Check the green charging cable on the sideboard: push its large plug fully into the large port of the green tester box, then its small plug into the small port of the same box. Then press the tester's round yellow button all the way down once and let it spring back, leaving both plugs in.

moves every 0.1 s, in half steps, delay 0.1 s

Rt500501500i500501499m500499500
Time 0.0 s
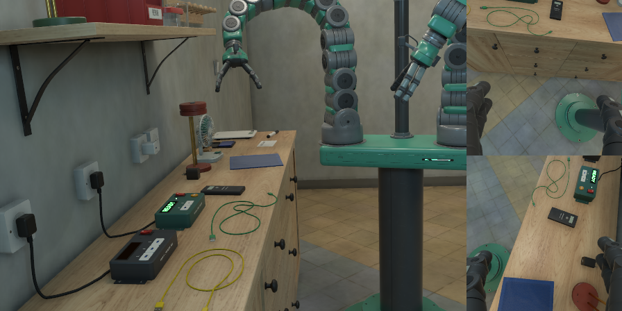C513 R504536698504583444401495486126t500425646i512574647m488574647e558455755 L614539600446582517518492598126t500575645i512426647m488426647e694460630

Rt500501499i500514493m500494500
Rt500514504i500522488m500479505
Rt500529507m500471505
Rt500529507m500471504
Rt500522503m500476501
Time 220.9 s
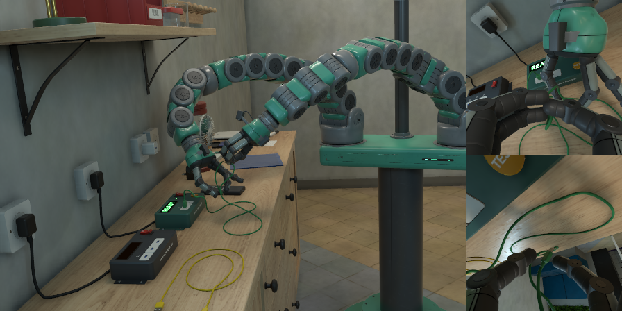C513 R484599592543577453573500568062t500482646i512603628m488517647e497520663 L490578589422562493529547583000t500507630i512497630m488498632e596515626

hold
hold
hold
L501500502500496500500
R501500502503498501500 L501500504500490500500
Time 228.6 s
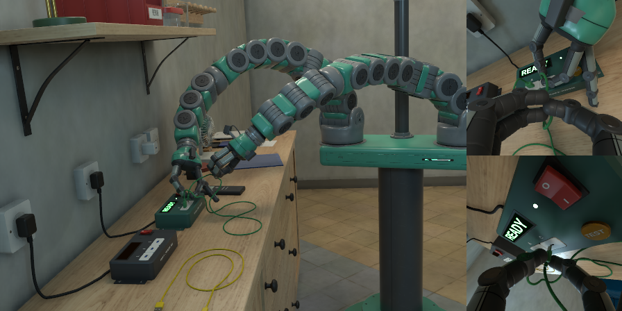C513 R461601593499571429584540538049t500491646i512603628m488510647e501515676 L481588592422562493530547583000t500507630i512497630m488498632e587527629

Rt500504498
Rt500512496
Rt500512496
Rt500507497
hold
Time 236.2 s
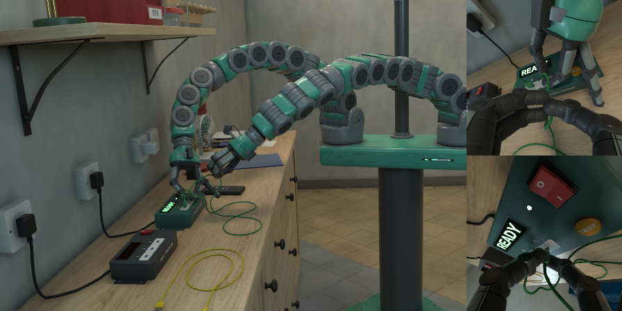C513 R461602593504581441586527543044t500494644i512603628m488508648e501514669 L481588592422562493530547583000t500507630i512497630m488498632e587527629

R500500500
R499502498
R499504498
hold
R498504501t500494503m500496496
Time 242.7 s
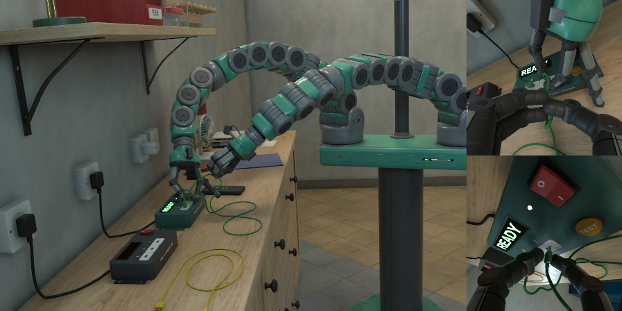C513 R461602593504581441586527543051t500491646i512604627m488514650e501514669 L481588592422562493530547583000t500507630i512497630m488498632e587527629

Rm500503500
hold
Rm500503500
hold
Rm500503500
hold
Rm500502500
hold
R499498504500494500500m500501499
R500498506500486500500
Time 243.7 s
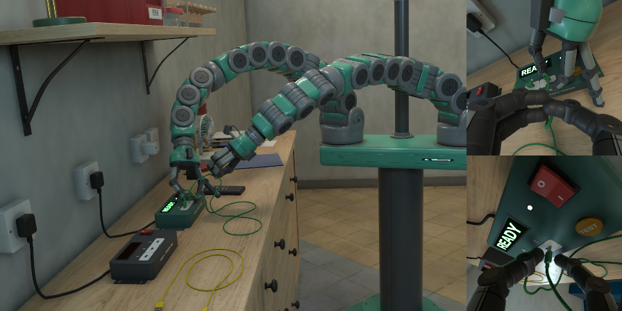C513 R461602593504581441586527543054t500491646i512604627m488520650e501514669 L481588592422562493530547583000t500507630i512497630m488498632e587527629

R500498506500484500500m500500499
R502500506500484500500m500499499
Rm500498499
Rm500498499
R498500501m500498499
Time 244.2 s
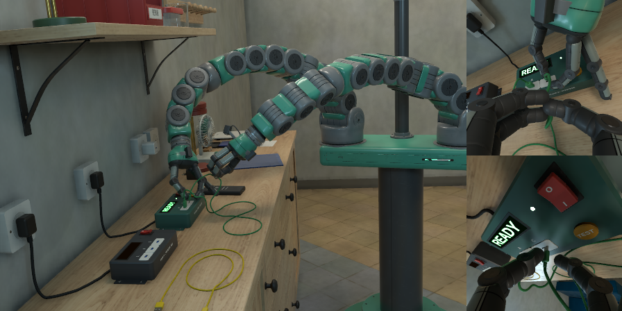C513 R462601594511581442581527553054t500491646i512604627m488519649e498516669 L481588592422562493530547583000t500507630i512497630m488498632e587527629

Rm500498499
Rm500498499
hold
Rm500499499
R501502497500502500500
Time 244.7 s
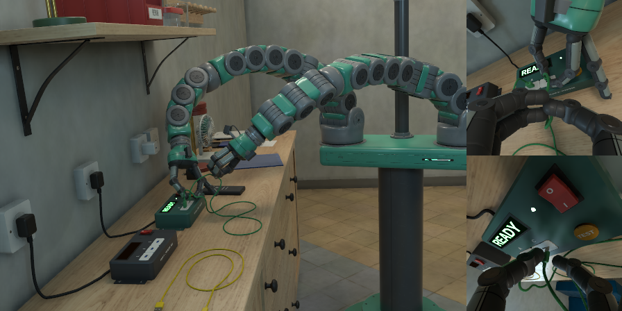C513 R461601594511581442581527553052t500491646i512604627m488517647e498516669 L481588592422562493530547583000t500507630i512497630m488498632e587527629

R503502495500506500500t500499500
hold
hold
hold
Rm500496500
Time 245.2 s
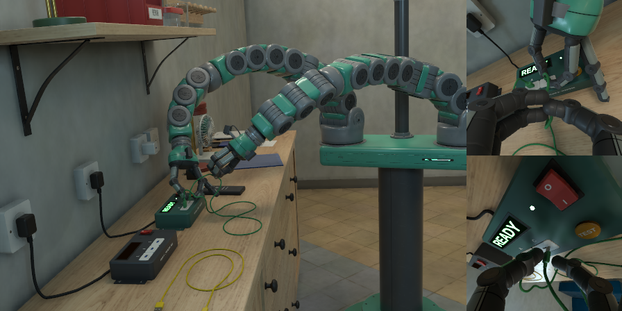C513 R462602594510581442582527551053t500491646i512604627m488516646e499515669 L481588592422562493530547583000t500507630i512497630m488498632e587527629

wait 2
Rm500495499
Rm500495499
Rm500495499
Rm500495499
Rt500501499m500495498
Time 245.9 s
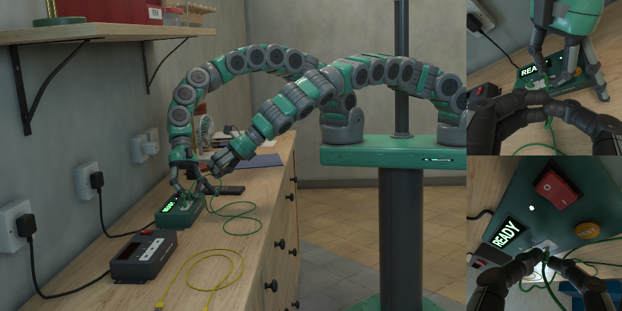C513 R462602594510581442582527551049t500490646i512604627m488509646e499515669 L481588592422562493530547583000t500507630i512497630m488498632e587527629

Rt500503499m500494498
Rt500504498m500494497
Rt500505498
hold
Rt500506498m500495498
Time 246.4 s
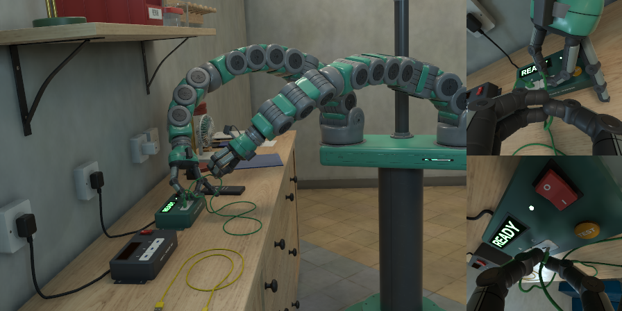C513 R462602594510581442582527551047t500491645i512604627m488506645e499515669 L481588592422562493530547583000t500507630i512497630m488498632e587527629

hold
hold
hold
hold
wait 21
R500500500496506501500
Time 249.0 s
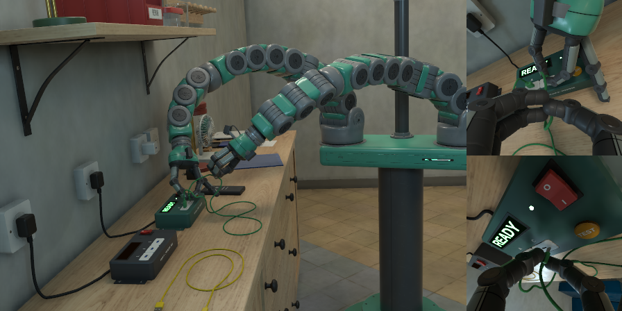C513 R462602594510581442582527551047t500492645i512604627m488507645e499515669 L481588592422562493530547583000t500507630i512497630m488498632e587527629

R500498500492512503500
R501498497489516506500
R498498494487518506500
R503502495489518506500
R499504498491516505500
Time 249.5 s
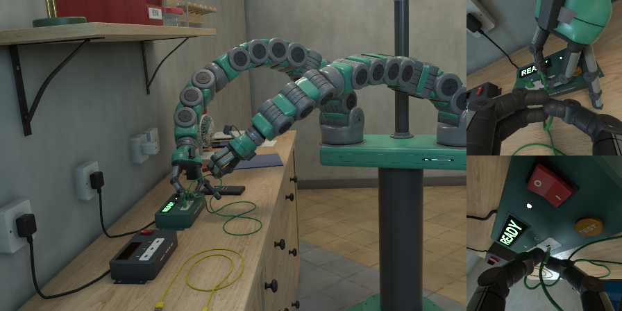C513 R462602593499576435586533538047t500492645i512604627m488507645e502513672 L481588592422562493530547583000t500507630i512497630m488498632e587527629

hold
R500500500
hold
hold
hold
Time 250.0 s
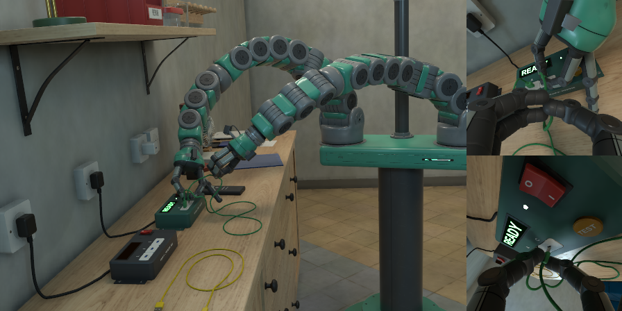C513 R461602592494574433588536532047t500492645i512604627m488507645e503513674 L481588592422562493530547583000t500507630i512497630m488498632e587527629

R500502500
hold
R500502500
R500502500
hold
hold
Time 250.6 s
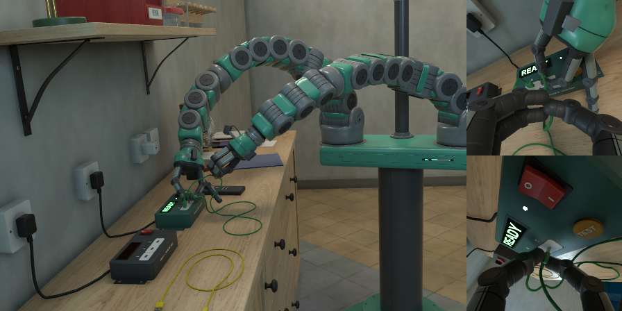C513 R461602592494574433588536532047t500492645i512604627m488507645e503513674 L481588592422562493530547583000t500507630i512497630m488498632e587527629

hold
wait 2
R500502500
hold
R500504500
hold
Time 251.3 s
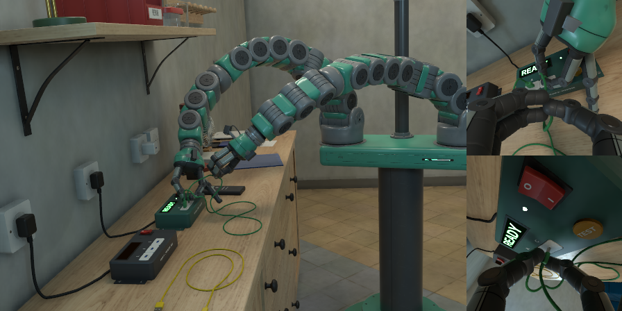C513 R461602592494574433588536532047t500492645i512604627m488507645e503513674 L481588592422562493530547583000t500507630i512497630m488498632e587527629

hold
hold
hold
R500504500
hold
R500506500
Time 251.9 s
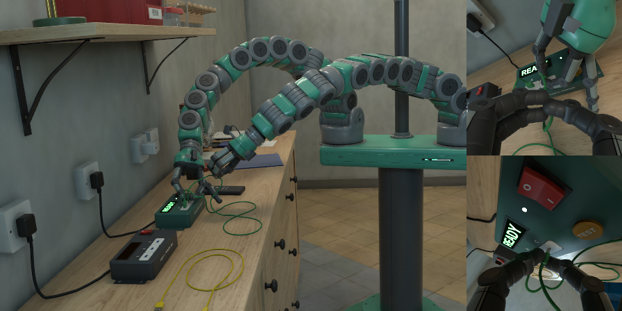C513 R461602592494574433588536532046t500492645i512604627m488507645e503513674 L481588592422562493530547583000t500507630i512497630m488498632e587527629

hold
hold
Rt500500499m500497499
Rt500499499m500496499
Rt500499500
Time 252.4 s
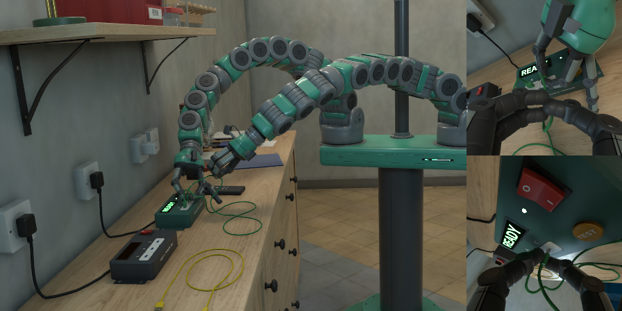C513 R461603592494574433588536532047t500491645i512604627m488506645e503514674 L481588592422562493530547583000t500507630i512497630m488498632e587527629

Rt500501499
R500502500t500504498m500496499
Rt500506498
hold
Rt500505498i500499500m500499499
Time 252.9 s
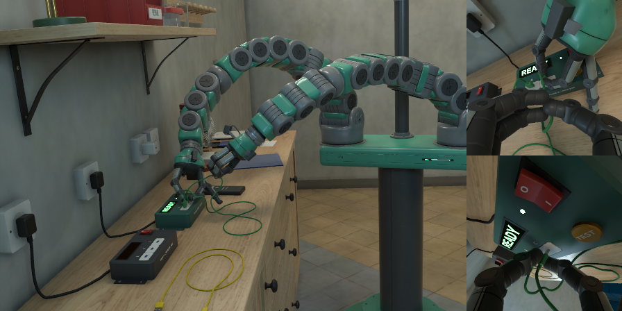C513 R461603592494574433588536532048t500490645i512604627m488505645e503514674 L481588592422562493530547583000t500507630i512497630m488498632e587527629

Rt500507497i500499501
Rt500509496m500498498
R501502502t500510496m500496498
Rt500510495m500494497
R501504502m500493498
